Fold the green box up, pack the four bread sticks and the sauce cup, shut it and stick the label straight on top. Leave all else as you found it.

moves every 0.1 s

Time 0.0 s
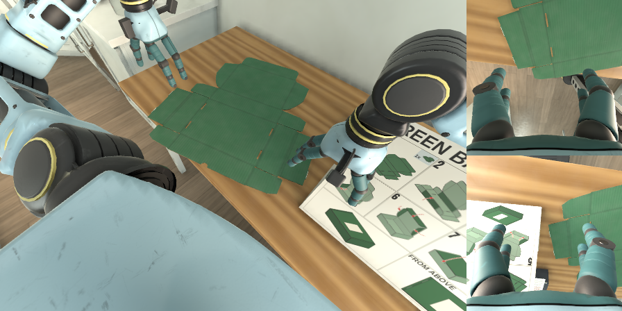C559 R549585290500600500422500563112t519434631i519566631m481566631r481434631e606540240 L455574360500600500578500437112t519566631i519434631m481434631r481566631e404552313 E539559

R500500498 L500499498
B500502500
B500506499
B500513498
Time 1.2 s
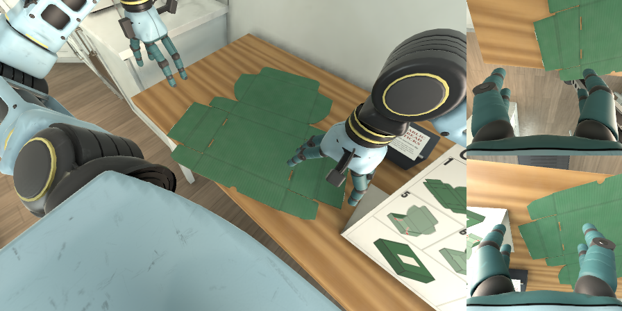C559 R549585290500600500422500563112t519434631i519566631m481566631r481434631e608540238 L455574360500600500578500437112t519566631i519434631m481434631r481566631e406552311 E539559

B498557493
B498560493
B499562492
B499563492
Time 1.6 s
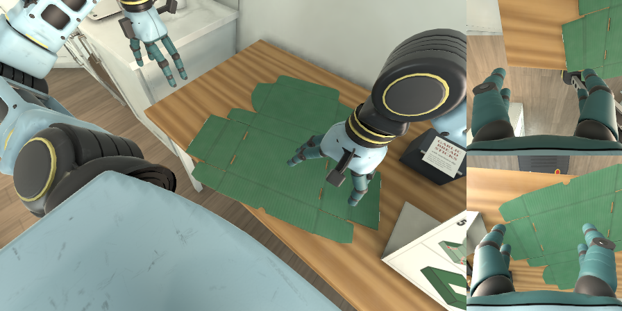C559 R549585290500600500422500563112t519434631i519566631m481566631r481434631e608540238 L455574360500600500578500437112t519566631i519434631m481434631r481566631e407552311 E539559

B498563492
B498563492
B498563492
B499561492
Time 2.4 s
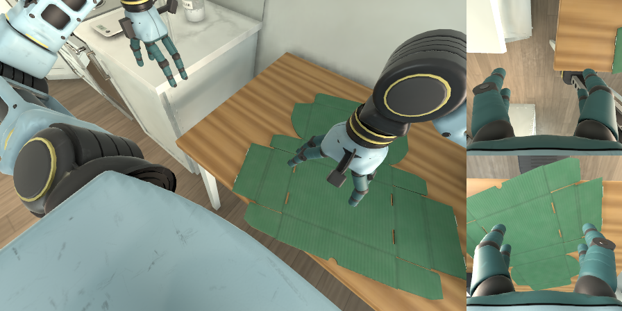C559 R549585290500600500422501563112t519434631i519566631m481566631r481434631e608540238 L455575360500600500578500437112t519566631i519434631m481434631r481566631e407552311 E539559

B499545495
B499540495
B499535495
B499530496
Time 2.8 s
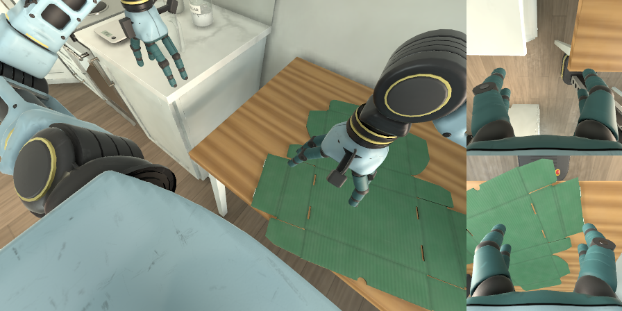C559 R549585290500600500422500563112t519434631i519566631m481566631r481434631e608540238 L455575360500600500578500437112t519566631i519434631m481434631r481566631e406552312 E539559

B499524497
B500517498
B500510499
B500504499
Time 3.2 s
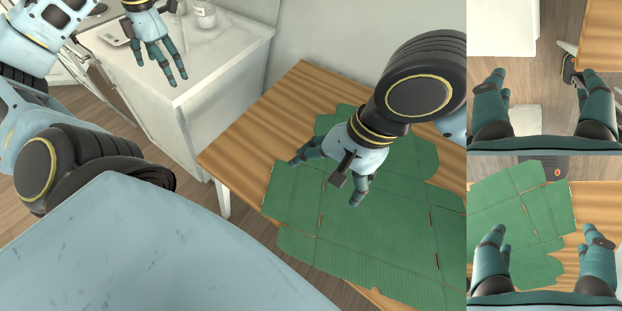C559 R549585289500600500422500563112t519434631i519566631m481566631r481434631e607540239 L455575360500600500578500437112t519566631i519434631m481434631r481566631e405552312 E539559

hold
hold
hold
hold
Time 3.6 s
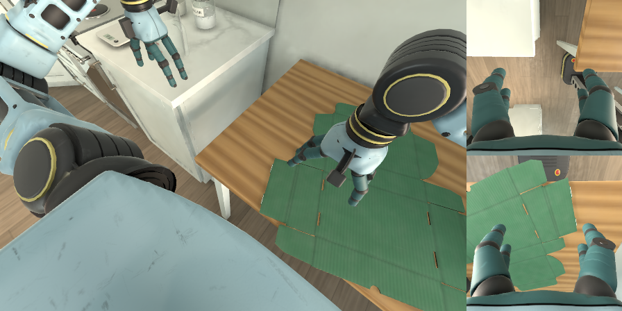C559 R549585290500600500422500563112t519434631i519566631m481566631r481434631e606540240 L455574360500600500578500437112t519566631i519434631m481434631r481566631e404552313 E539559

hold
hold
hold
E499500
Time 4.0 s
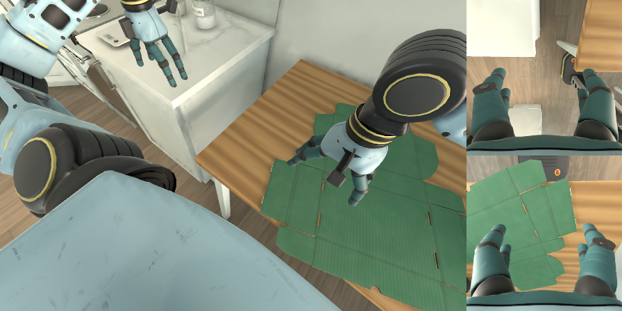C559 R549585290500600500422500563112t519434631i519566631m481566631r481434631e606540240 L455574360500600500578500437112t519566631i519434631m481434631r481566631e404552313 E539559

E484499
E456497
E422494
E395492
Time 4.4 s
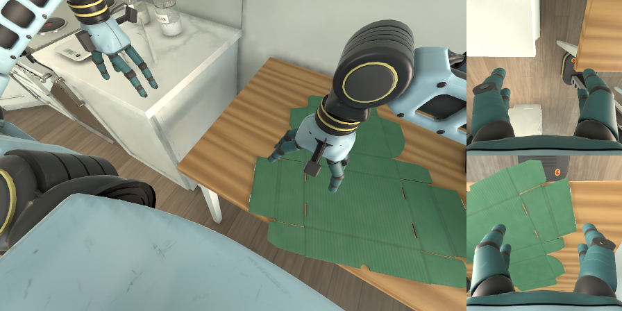C558 R536586298500600500411500545112t519434631i519566631m481566631r481434631e602540260 L429575347500600500589500454112t519566631i519434631m481434631r481566631e390552291 E527558

E384492
E393492
E419494
hold
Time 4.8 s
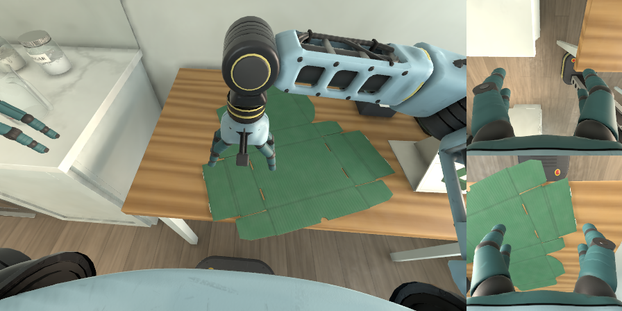C556 R505586305500600500400500504112t519434631i519566631m481566631r481434631e581541299 L388575305500600500600500496112t519566631i519434631m481434631r481566631e376553237 E503556

hold
hold
hold
hold
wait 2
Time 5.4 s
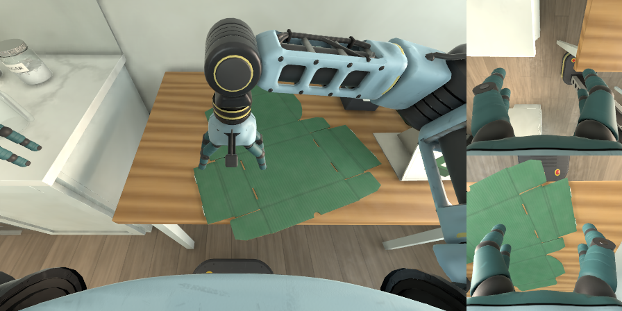C556 R502586305500600500400500500112t519434631i519566631m481566631r481434631e578541302 L385575300500600500600500500112t519566631i519434631m481434631r481566631e376553232 E500556

R501496499t500509500i500491500m500491500r500509500 L515500501t500490500i500510500m500510500r500490500
R501492499t500512500i500488500m500488500r500512500 L531500504t500488500i500512500m500512500r500488500
Rt500511500i500489500m500489500r500511500e499496500 L551500507t500489500i500511500m500511500r500489500e500495519
Rt500511499i500490499m500490499r500510499 L565500509t500489500i500511500m500511500r500489500
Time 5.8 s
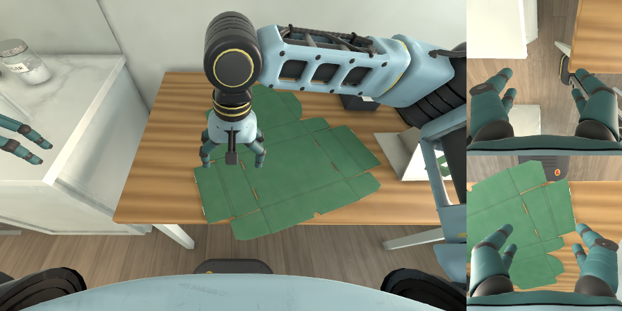C556 R502584305500600500400500500092t519446631i519554632m481554632r481446632e578540302 L395576302500600500600500500092t519554631i519445631m481445631r481555631e375552234 E500556

R501498499t500511500i500489500m500489500r500511500 L576500511t500489500i500511500m500511500r500489500
Rt500511500i500489500m500489500r500511500 L581500512t500489500i500511500m500511500r500489500
Rt500512500i500488500m500488500r500512500 L582500511t500489500i500511500m500511500r500489500e508463541
Rt500512500i500489500m500489500r500511500 L579501510t500489500i500511500m500511500r500489500e513457542
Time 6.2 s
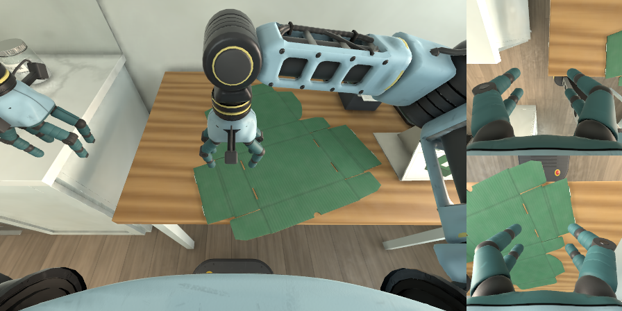C556 R502584305500600500400500500065t519460631i519542631m481542631r481458631e577540302 L419576307499600500600501500066t519540631i519458631m481458631r481542632e376545246 E500556

Rt500512500i500489500m500489500r500511500 L568501508t500489500i500511500m500511500r500489500
Rt500512500i500489500m500489500r500511500 L554501505t500488500i500511500m500511500r500489500
Rt500512500i500488500m500488500r500512500 L535500503t500488500i500512500m500512500r500488500
Rt500505500i500488500m500488500r500512500 L519500501t500489500i500512500m500512500r500488500
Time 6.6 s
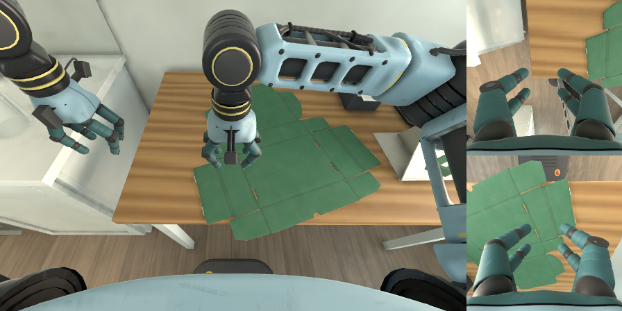C556 R502584305500600500400500500038t519475631i519529632m481529632r481471632e577540302 L435576309499600500600501500039t519526632i519470632m481470632r481529632e380533256 E500556

Rt500506500i500494500m500494500r500506500 Lt500494500i500507500m500507500r500493500
Ri500494500m500494500r500506500 Lt500497499i500506499m500506499r500494499
Rt500505499i500494498m500494498r500506498 L502499499t500496499i500505499m500505499r500495499
Rt500511497i500483495m500483495r500517495 Lt500493498i500510497m500510497r500490497
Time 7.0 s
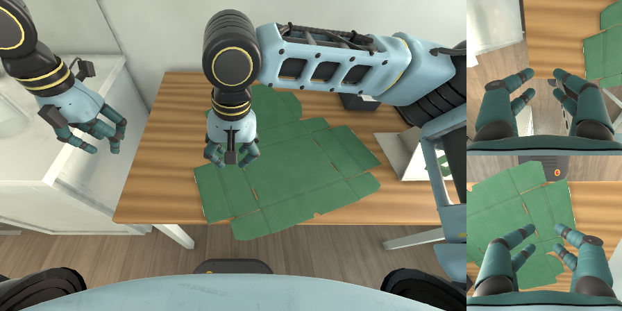C556 R502584305500600500400500500025t519480631i519521631m481521631r481479631e577540302 L436576309500600500600500500025t519520631i519478631m481478631r481522631e381532257 E500556

Rt500500499i500498500m500498500r500502500 Lt500498499i500504499m500504499r500496499
Rt500497501 Lt500502501i500500501m500500501r500500501
R502499498 L502499498t500504501i500497501m500497501r500503501
L502498498
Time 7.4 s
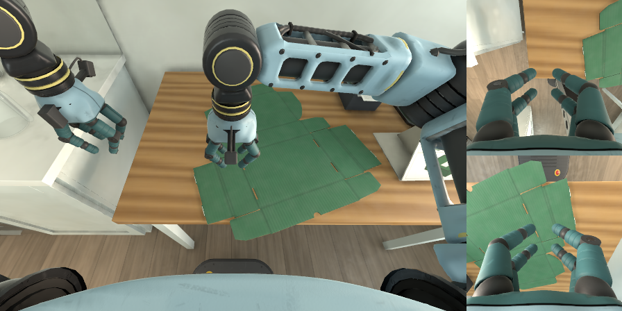C556 R502584305500600500400500500024t519479631i519520631m481520631r481480631e577540302 L436576309500600500600500500024t519520631i519480631m481480631r481520631e381532257 E500556

hold
hold
hold
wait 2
R498501498499500503500
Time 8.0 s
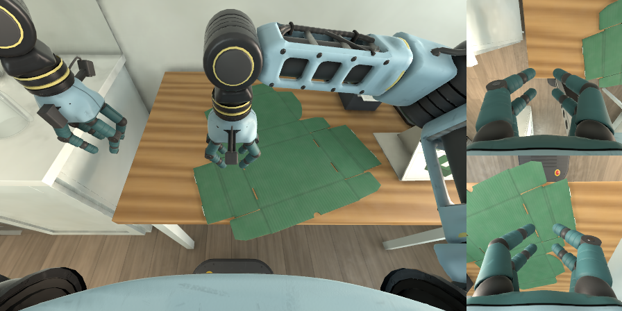C556 R502584305500600500400500500025t519479631i519520631m481520631r481480631e578540302 L436576309500600500600500500025t519521631i519479631m481479631r481521631e381532257 E500556

R491504497498501507500
R483508496496502512500
R474510496494503518500
R465511495492504524500
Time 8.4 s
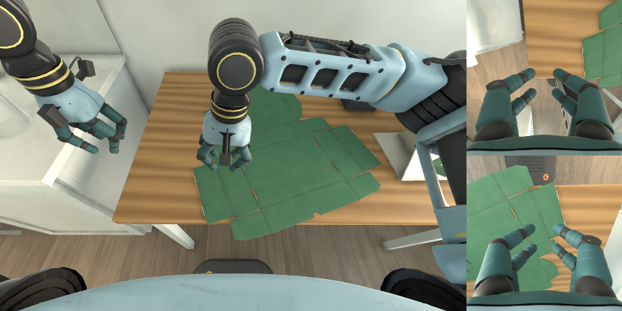C556 R496586304487599495401487502025t519479631i519520631m481520631r481480631e578543302 L436576309500600500600500500025t519521631i519479631m481479631r481521631e381532257 E500556

R457510495490506530500e508531500
R451507496488508536500e511538497
R447501498486511541500e511542495
R445493502485515546500e514548491
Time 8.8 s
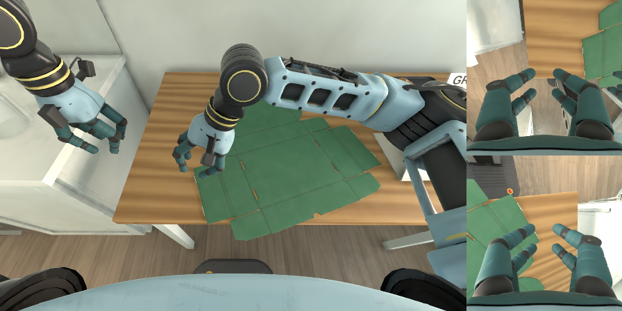C556 R479589303451586485413453515025t519479631i519520631m481520631r481480631e580554302 L436576309500600500600500500025t519521631i519479631m481479631r481521631e381532257 E500556

R447486509484518550500e515553487
R453478518483522554500e516557482
R465471529483526556500e517559476
R480468539483530557500e518560470
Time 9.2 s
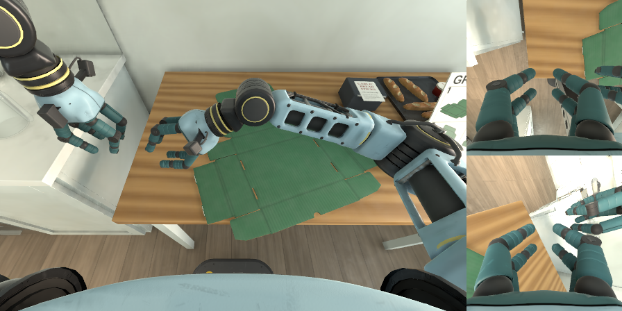C556 R463581309410543490457420543025t519479631i519520631m481520631r481480631e585570298 L436576309500600500600500500025t519521631i519479631m481479631r481521631e381532257 E500556

R503468557494534556500e520554466
R532468583529537546500e526536469
R560464596567540531500e531516474
R579457585596540515500e534501478
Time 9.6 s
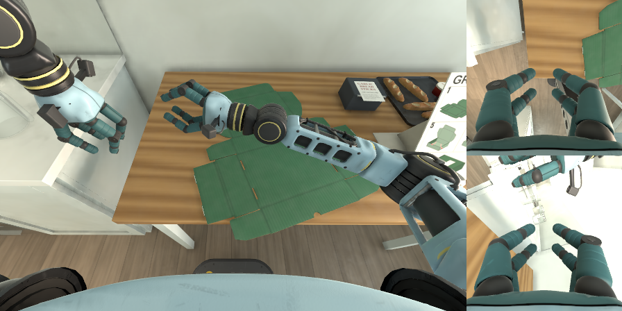C556 R471569335405493529513402516025t519479631i519521631m481521631r481480631e592582289 L436576309500600500600500500025t519521631i519479631m481479631r481521631e381532257 E500556

R586453557611538503500e535492480
R581457525617532492500e534487482
R570469496618525482500e531483484
R558487478616519474500
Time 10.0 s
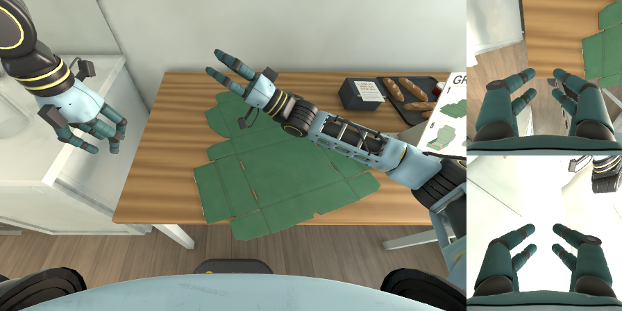C556 R496556345414458528493455411025t519479631i519521631m481521631r481480631e603578283 L436576309500600500600500500025t519521631i519479631m481479631r481521631e381532257 E500556

R551509468611512469500
R548530466605504466500
R551549468596497463500
R557563473586490461500
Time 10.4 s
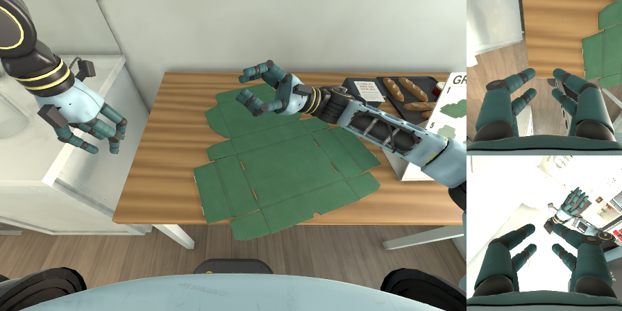C556 R511565334402480494491563423025t519479631i519521631m481521631r481480631e612571278 L436576309500600500600500500025t519521631i519479631m481479631r481521631e381532257 E500556

R564570479575485460500
R572571486564481460500
R577567491553480461500
R580560494543480463500
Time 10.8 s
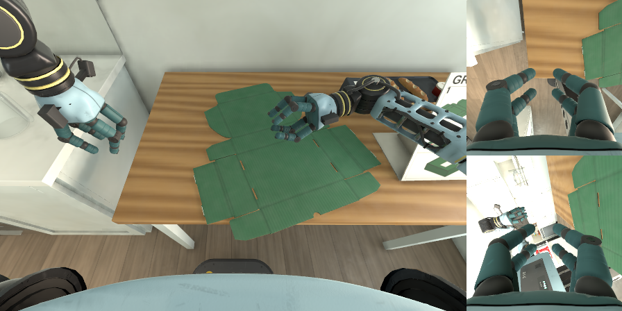C556 R532587329407530479534593483025t519479631i519521631m481521631r481480631e618564273 L436576309500600500600500500025t519521631i519479631m481479631r481521631e381532257 E500556

R578551495533481466500
R572541496525482470500
R563530497518485475500
R551522497513488480500
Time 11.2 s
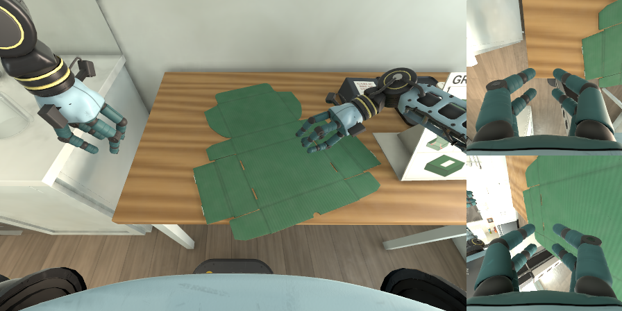C556 R554601328425562477560578515025t519479631i519520631m481521631r481480631e621561269 L436576309500600500600500500025t519521631i519479631m481479631r481521631e381532257 E500556

R536514498508492485500
R522508498505495491500
hold
hold
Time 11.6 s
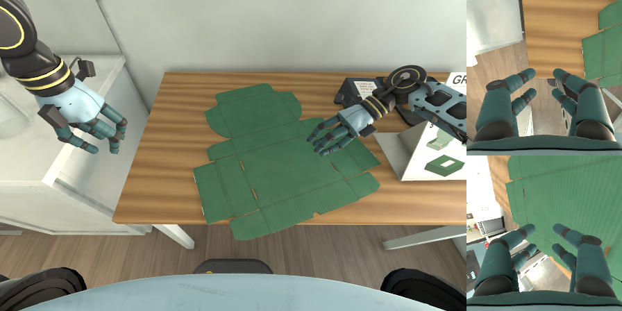C556 R562604328433570477566571523025t519479631i519520631m481521631r481480631e622559268 L436576309500600500600500500025t519521631i519479631m481479631r481521631e381532257 E500556

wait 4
R499499499
hold
R498499499
hold
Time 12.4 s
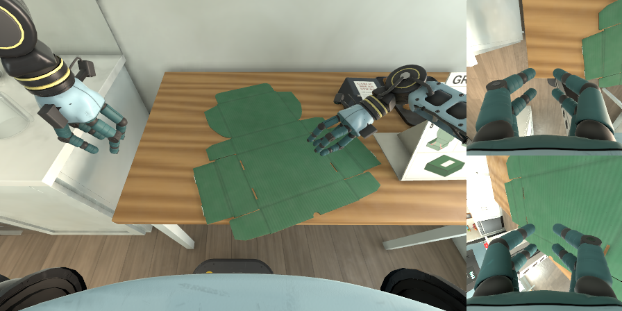C556 R562604328433571477567571523025t519479631i519520631m481521631r481480631e622559268 L436576309500600500600500500025t519521631i519479631m481479631r481521631e381532257 E500556

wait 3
L500500499
L499502501501501500500
L498504504503504500500
L497508509505507499500e499500497
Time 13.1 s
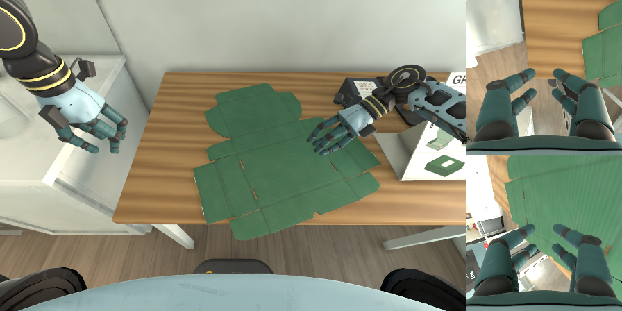C556 R562604328433571477567571523025t519479631i519520631m481521631r481480631e622559268 L436576309500600501600500499025t519521631i519479631m481479631r481521631e381532257 E500556

L495511514508510499500e498500494
L493515518510513499500e498500493
L492518522513517500500e497501491
L490521525515521501500e496503490
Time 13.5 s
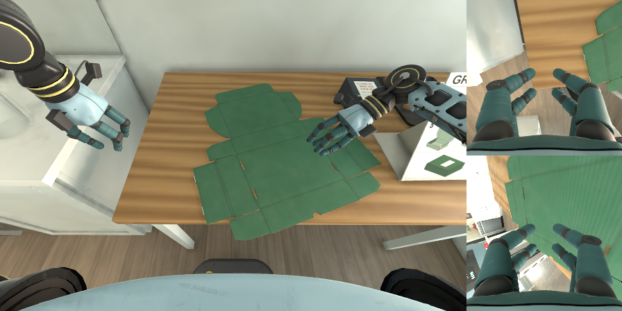C556 R562604328433571477567571523025t519479631i519520631m481521631r481480631e622559268 L434581315502599510599500486025t519521631i519479631m481479631r481521631e380532255 E500556

L489523528518526503500e495505488
L488524530521531504500e495507486
L489525531523535506500e494509485
L491526531525540509500e494510485
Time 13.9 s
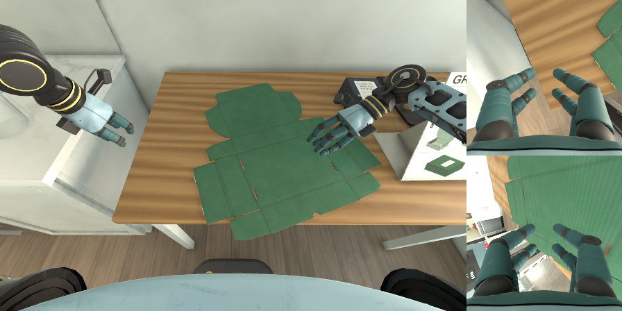C556 R562604328433571477567571523025t519479631i519520631m481521631r481480631e622559268 L431588325504596529590509457025t519521631i519479631m481479631r481521631e378534251 E500556

L494526529527545512500e494513485
L499524528530549515500e494516485
L506519527535553518500e494519484
L515508528543557522500e494525483
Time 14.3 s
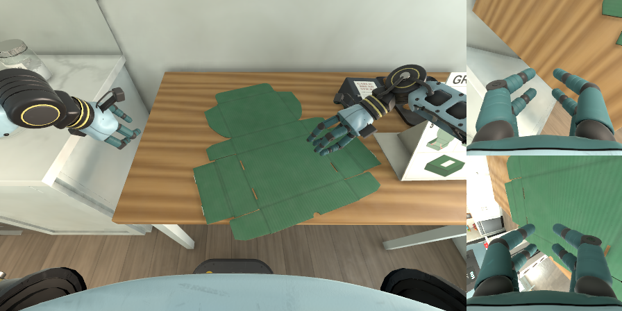C556 R562604328433571477567571523025t519479631i519520631m481521631r481480631e622559268 L430596335512584553556538427025t519521631i519479631m481479631r481521631e377538246 E500556

L526492530551557526500e495531487
L538473528558555529500e495536489
L550458522562552529500
L561448512564549529500e500541502
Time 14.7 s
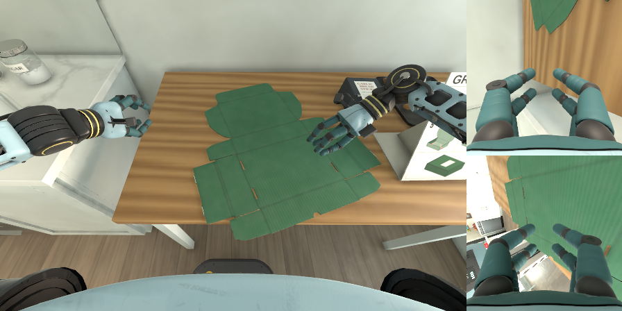C556 R562604328433571477567571523025t519479631i519520631m481521631r481480631e622559268 L440590346533551580496585447025t519521631i519479631m481479631r481521631e375548243 E500556

L571445498564547530500e502541507
L579448482565547531500e505539513
L585456466565547533500
L587469452564547534500
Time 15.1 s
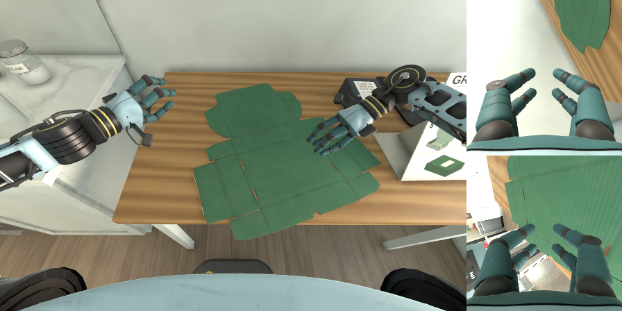C556 R562604328433571477567571523025t519479631i519520631m481521631r481480631e622559268 L463573344564511576457587524025t519521631i519479631m481479631r481521631e376560245 E500556

L586483442563546536500e512530528
L580498436562545537500
L572514434561543539500
L562528437560541540500
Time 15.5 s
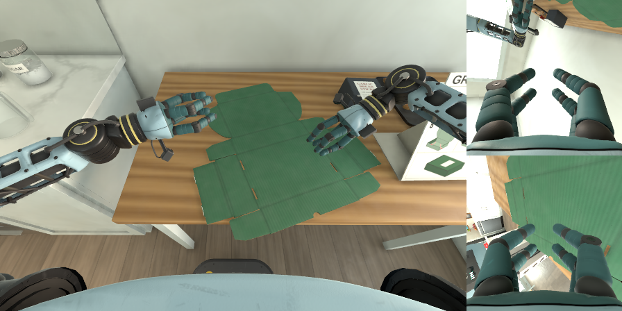C556 R562604328433571477567571523025t519479631i519520631m481521631r481480631e622559268 L490570325591502541461529587025t519521631i519479631m481479631r481521631e380568254 E500556

L550538443559539540500e517511536
L539545453557536540500e517509535
L528548464554532539500e518505534
L518548476551528538500e518501533
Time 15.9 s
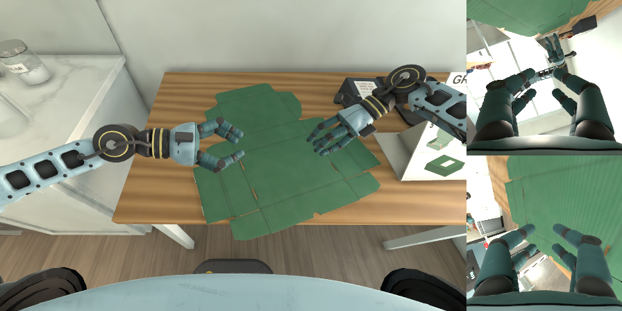C556 R562604328433571477567571523025t519479631i519520631m481521631r481480631e622559268 L504583308595528511501461592025t519521631i519479631m481479631r481521631e385571265 E500556

L510545487548525535500e517497531
L504539497544521533500e516493529
L500533504540518529500e515493525
L497526508535515526500e513494521
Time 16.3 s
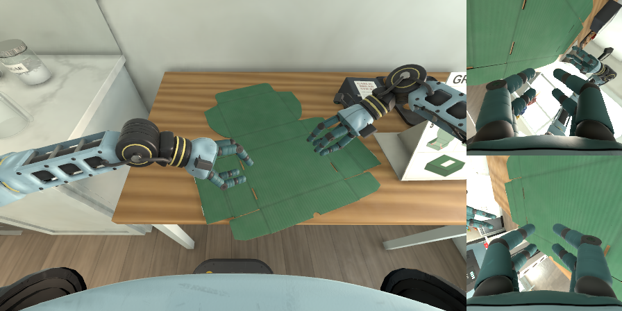C556 R562604328433571477567571523025t519479631i519520631m481521631r481480631e622559268 L507597305582556510541430559025t519521631i519479631m481479631r481521631e390570274 E500556

L496520511531512522500e512493518
L496514511526509518500e510493515
L496509510520507514500
L497506507514505510500
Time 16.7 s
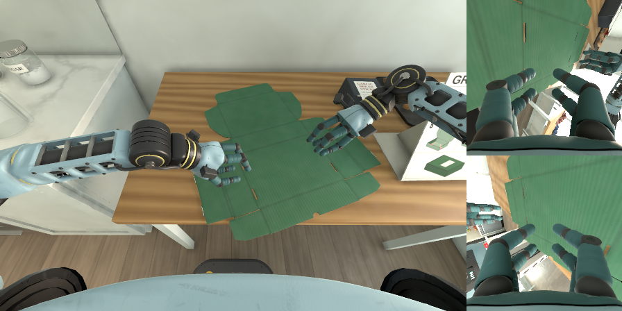C556 R562604328433571477567571523025t519479631i519520631m481521631r481480631e622559268 L505603309570568519562428530025t519521631i519479631m481479631r481521631e393568278 E500556

L498503504509503507500
L498501502
L499500500
hold
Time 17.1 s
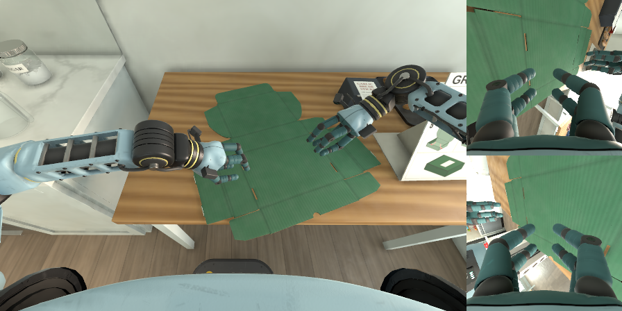C556 R562604328433571477567571523025t519479631i519520631m481521631r481480631e622559268 L505604311567571523567429523025t519521631i519479631m481479631r481521631e394568280 E500556

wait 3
L499500499
L498500499
hold
hold
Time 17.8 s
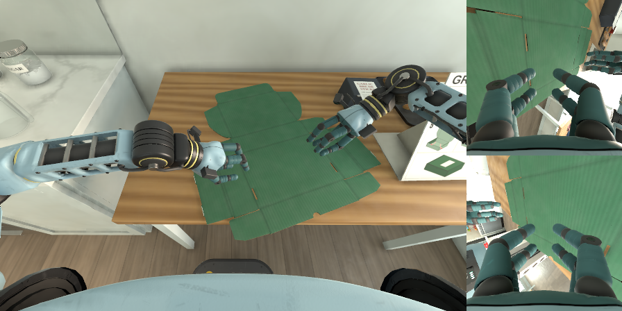C556 R562604328433571477567571523025t519479631i519520631m481521631r481480631e622559268 L504604311567571523567429523025t519521631i519479631m481479631r481521631e393568280 E500556

hold
R500512499 L499513498
R500526498 L500527498
R500539498 L500540498
R500545498 L500546498
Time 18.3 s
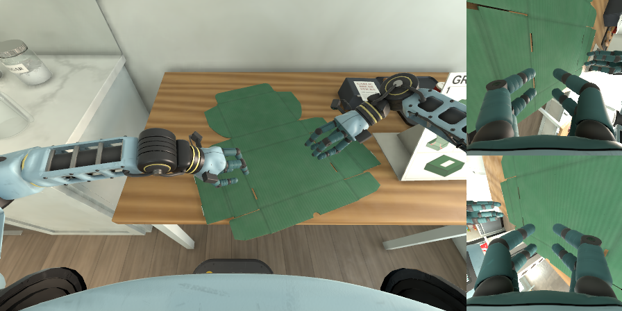C556 R562610328433570477566571523025t519479631i519520631m481521631r481480631e621561268 L505611311567571523567429523025t519521631i519479631m481479631r481521631e394571279 E500556

R500542498500500499500 L499542498
R500535498 L499535498e502512496
R499522498 L499522498
hold
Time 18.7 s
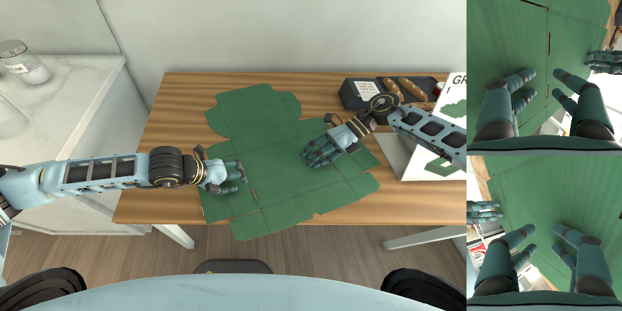C556 R562622328433571476567571523025t519479631i519520631m481520631r481480631e620565269 L505622310567571523567429523024t519521631i519480630m481480630r481521631e394575277 E500556

R497504499 L497505499
R495503499500501500500i500503501m500503501 L495503501
R490502499500502500500i500504501m500504501 L490502503500501499500i500495502m500495502
R485502499500503500500i500505501m500505501 L484502506500502500500i500494502m500493502
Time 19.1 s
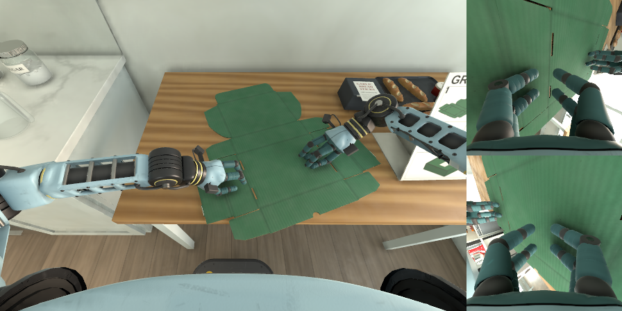C556 R561623328433571477567570523022t519479631i519517630m481517630r481480631e619565270 L503623311567571523567429523020t519521631i519484629m481484629r481521631e393575277 E500556

R479502499500504500500i500506502m500506502 L477502509500504500500i500492503m500492503
R474502499500505500500i500507502m500507502 L472502511500505500500i500491503m500491503
R470502499500506501500i500508502m500508502 L467502513500506500500i500490503m500490503
R467502499500507501500i500508502m500509502 L464502515500507500500i500489503m500489503
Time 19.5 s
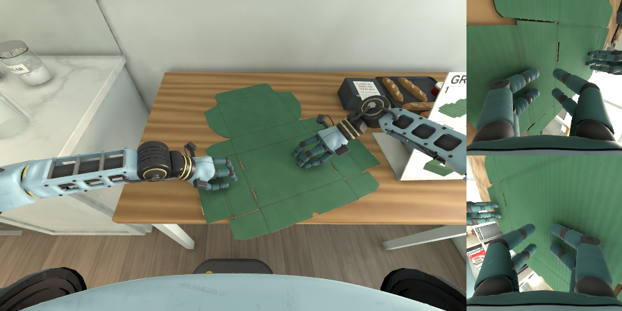C556 R555623328433571481569570520022t519479631i519517630m481517630r481480631e619566270 L496623314568570520568429519020t519521631i519484630m481484630r481521631e389571274 E500556

R464502498499507501500i500509502 L461502516500507500500i500487503m500487503
R461502498499508501500m500510503 L459502517500507500500i500487503m500487503
R460502498499508501500i500510503 L457502518500508500500i500486503m500486503
R459502498500508500500i500510503m500511503 L457502518500508500500i500485503m500485503
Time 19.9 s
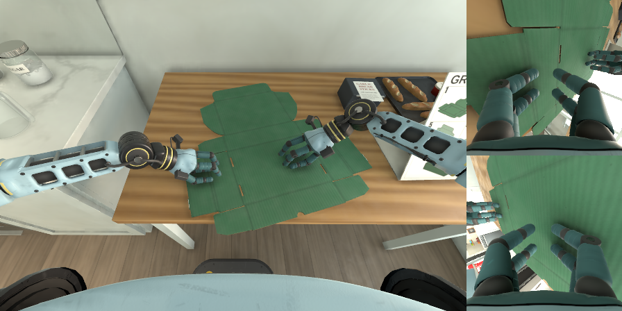C556 R544623328431571486570570514023t519479631i519518630m481518630r481480631e618567271 L484623319569571514569429514020t519521631i519484630m481484630r481521631e385567269 E500556

R459503499500508500500i500511503 L457502518500508500500i500484503m500484503
R459503499500508501500m500511503 L458503518500508500500i500483503m500483503
R460503499500508501500 L459503518500508500500i500482503m500483503
R462503498499508501500i500511503m500512503 L461503517500508500500i500482503m500482503
